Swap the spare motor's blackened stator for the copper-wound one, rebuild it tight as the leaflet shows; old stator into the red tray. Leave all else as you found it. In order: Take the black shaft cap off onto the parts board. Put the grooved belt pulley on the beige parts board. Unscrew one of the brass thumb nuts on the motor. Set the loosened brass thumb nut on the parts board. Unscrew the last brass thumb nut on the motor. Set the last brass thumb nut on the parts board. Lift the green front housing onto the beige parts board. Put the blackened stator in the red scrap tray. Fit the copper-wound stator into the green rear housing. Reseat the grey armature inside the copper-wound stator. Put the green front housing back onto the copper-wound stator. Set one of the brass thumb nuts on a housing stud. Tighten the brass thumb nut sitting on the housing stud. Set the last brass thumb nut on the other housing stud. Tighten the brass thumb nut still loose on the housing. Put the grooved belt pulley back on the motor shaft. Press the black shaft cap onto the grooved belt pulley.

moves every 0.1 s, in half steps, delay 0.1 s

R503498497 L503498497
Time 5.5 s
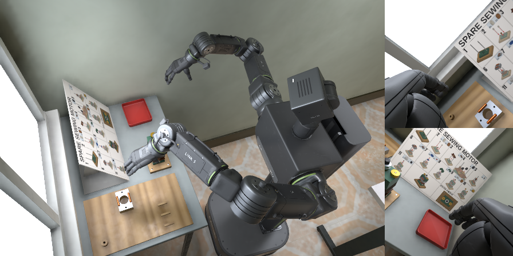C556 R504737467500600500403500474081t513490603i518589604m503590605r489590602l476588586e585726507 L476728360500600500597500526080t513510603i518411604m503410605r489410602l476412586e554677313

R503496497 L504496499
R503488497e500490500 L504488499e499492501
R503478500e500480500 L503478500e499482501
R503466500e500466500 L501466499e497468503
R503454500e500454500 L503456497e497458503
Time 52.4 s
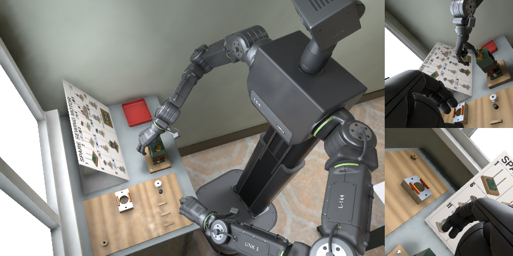C556 R477766395500600500415500448033t506516604i520562605m505562605r492534555l482533550e530713475 L517741328479596520569529434019t512476604i520445605m505445605r492466556l482467550e589658273

R555500512t509498501
R547500532500506500500t507493501e522488532
R530500544t503487503e513480538
R502500544500504500500t498486502
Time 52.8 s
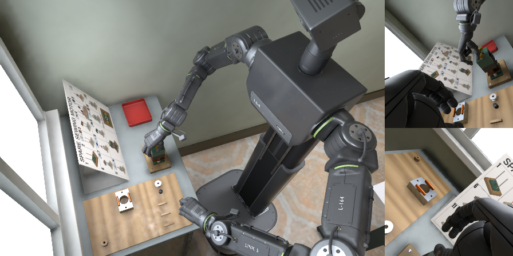C556 R483766395500600500413500450022t518528602i520562605m505562605r492534555l482533550e534714477 L517742327479596521569530434019t512476604i520445605m505445605r492466556l482467550e589658273

R476500533500504500500t496488501
R459500510500504500500t496496500
R453500488500504500500t496501500
R463498469500504500500t497503500
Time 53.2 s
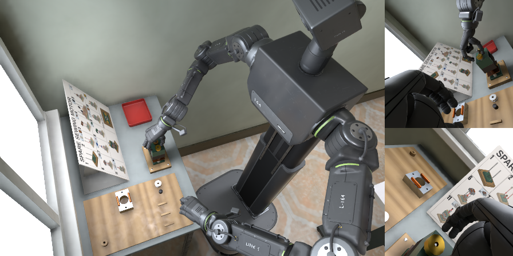C556 R481766401500600500412500453037t515512605i520562605m505562605r492534555l482533550e532712479 L517741328479596520569529434019t512476604i520445605m505445605r492466556l482467550e589658273

R480498461500504500500t499507500
R505498463500504500500t503507500
R528498471500504500500t506507500
R547498490500504500500t506502500
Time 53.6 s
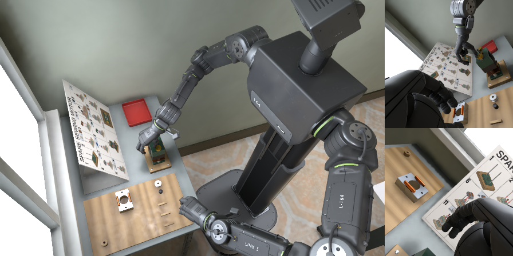C556 R476766396500600500411500454031t508518604i520562605m505562605r492534555l482533550e530715475 L517741328479596521569529434019t512476604i520445605m505445605r492466556l482467550e589658273

R555498509500506500500t505497500
R548500531t502493501
R536500544t498491501
R519500535500502500500t497494501
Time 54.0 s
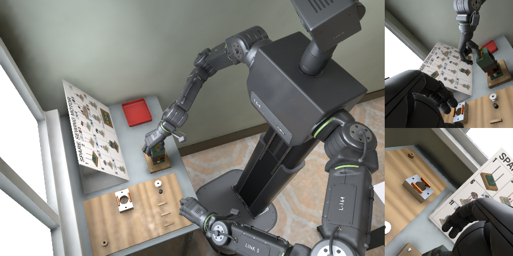C556 R484766396500600500410500457030t516519604i520562605m505562605r492534555l482533550e536715477 L517741327479596521569530434019t512476604i520445605m505445605r492466556l482467550e589658273

R507500521
Rt498499500
hold
Rt499501500
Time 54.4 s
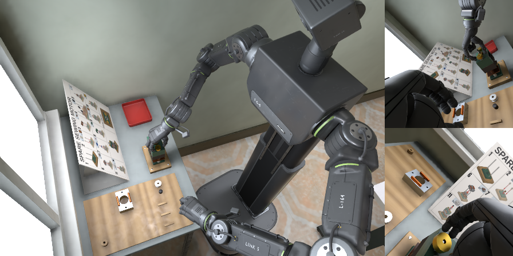C556 R486766400500600500410500457034t514515605i520562605m505562605r492534555l482533550e537714479 L517741328479596521569529434019t512476604i520445605m505445605r492466556l482467550e589658273

hold
R504500501t499505500i500495500m500495500
R504502501t500510500i500490500
R503504500t500505500i500495500
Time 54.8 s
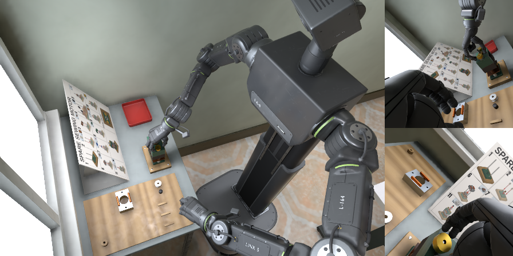C556 R486766400500600500410500457031t513517604i520561605m505561605r492534555l482533550e537714479 L517741327479596521569530434019t512476604i520445605m505445605r492466556l482467550e589658273

Rt500504500i500495500m501495500
Rt500504500i500501500
Rt500502500i500498500m500499500
Rt501508498i499495499m500498499r500500499l500500499
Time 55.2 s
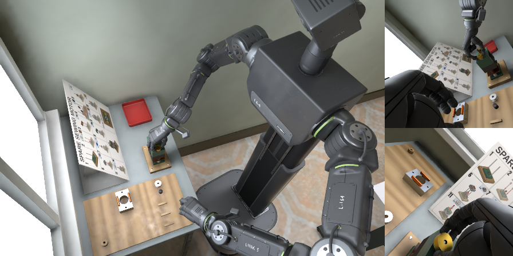C556 R486767400500600500410500457020t513523605i520556606m506555605r492534555l482533550e537714479 L517742327479596521569529434019t512476604i520445605m505445605r492466556l482467550e589658273

Rt501510497i499493498m499496498r500500497l501500498
R501500501500492500500
R501498501499478501500t501511497i499491498m500493498l501500498
R501498501499464501500m500494498r500500498l501500498
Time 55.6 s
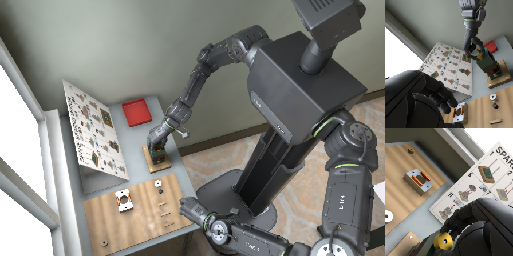C556 R486767400500600500410500457018t513525604i520556605m505555605r492534553l482533548e537714479 L517741327479596521569529434019t512476604i520445605m505445605r492466556l482467550e589658273

R501496501500454500500r500500498
R504498501500452500500r500500498l500500498
R504496501500450500500t501512497r500500498l500500498
R503494503500460500500t501511497r500500498
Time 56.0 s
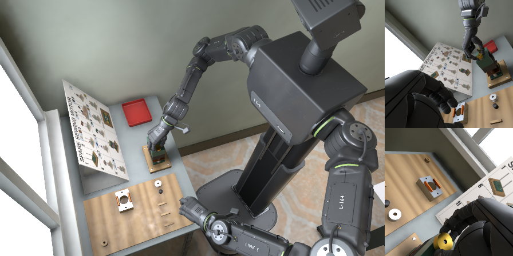C556 R486767400500600500422500437017t513525604i520555606m505554605r492534551l483533546e531708483 L517741328479596521569529434019t512476604i520445605m505445605r492466556l482467550e589658273

R503488503500474500500t502512496i499491497m500494498r500500498l500500498
R504480501t502514496i499490497m500493498r500501498
R504468501t502516495m500493497l500501499
R503460500t502510497i498492498m500495498l500501499
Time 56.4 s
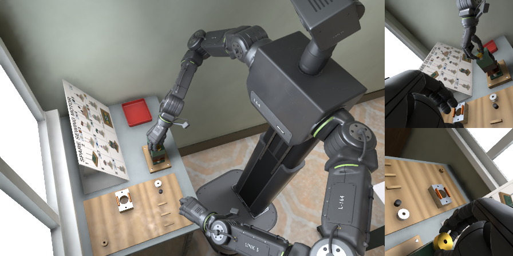C556 R486765400500600500435500424017t512525604i521555606m505555605r492534548l482533544e526702486 L517742327479596521569529434019t512476604i520445605m505445605r492466556l482467550e589658273

R503458500t502512497i498491498m500494498r500501499
R501464501t502510497i498492497m500495498l500501499
R501478501i499492498
Rt502512497m500496499r499501499
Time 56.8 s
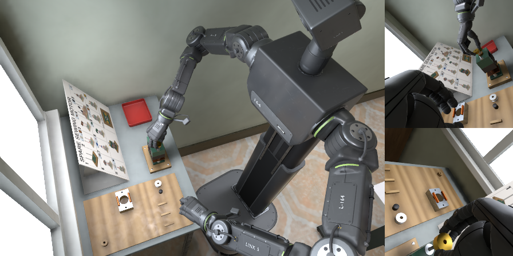C556 R486759400500600500435500424017t513524604i520554606m505554605r492535548l482534543e525699487 L517741328479596521569529434019t512476604i520445605m505445605r492466556l482467550e589658273

R503496500
hold
R503498500
hold
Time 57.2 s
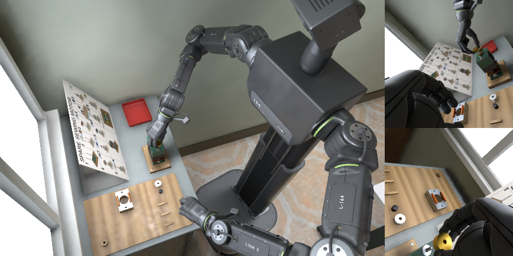C556 R486758400500600500435500424017t513525605i521555606m505554605r491536547l482535543e524699488 L517741328479596521569529434019t512476604i520445605m505445605r492466556l482467550e589658273

hold
R501498499
hold
R501500499
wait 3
R513494490500504500500e500508492
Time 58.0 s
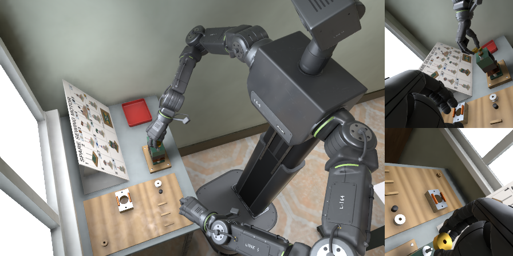C556 R486758400500600500435500424017t513525605i521555606m505554605r491536547l482535543e524699487 L517741327479596521569529434019t512476604i520445605m505445605r492466556l482467550e589658273

R524492476500508500500e507524484
R541494459500516500500e519550466
R552502442500522500500e533574449
R556522432500528500500
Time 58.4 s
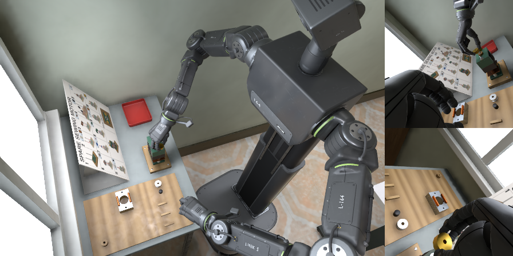C556 R491758394500600500429500429017t513525605i521555606m505554605r491536547l482535543e527705483 L517741328479596521569529434019t512476604i520445605m505445605r492466556l482467550e589658273

R556544426499532501500
R547574429499536501500t501511497i498492497
R540596433500536500500t501512496
R532610439500534500500t501514496i498491497m500495498
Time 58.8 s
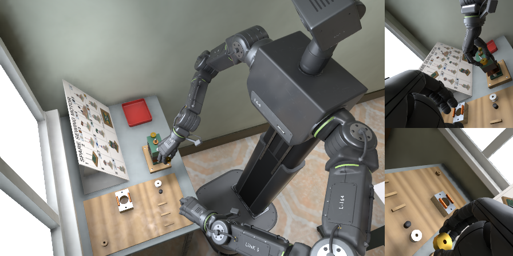C556 R498768382500600500417500444017t513524605i520555605m505554605r491536547l482535543e537721469 L517741327479596521569529434019t512476604i520445605m505445605r492466556l482467550e589658273

R528616443500534500500t501516495i499490497m500494497
R524614450499530501500t502516495e554544410
R522610457499528501500e545532418
R515596470i498490497
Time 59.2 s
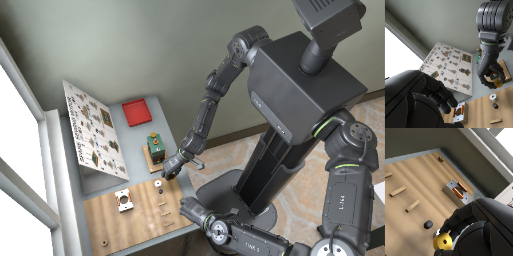C556 R502785374500600500409500458017t513525604i521554605m506554605r491536547l482535543e545728457 L517741327479596521569529434019t512476604i520445605m505445605r492466556l482467550e589658273

R510580484500510500500
R504560496
R501544501t501512497i499492498m499496499
Rt500504499i500497499m500499499
